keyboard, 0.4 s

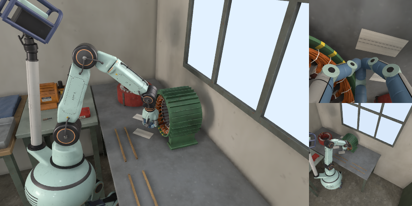R -2 732 1017, 5 96 29, -76 -16 63, 0, tips 0 -6 147, 7 4 147, -6 4 147. Base. Camera 810, 1 50 87, 100 -2 0

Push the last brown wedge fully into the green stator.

> d28 r2 w11 i2 e1 l5
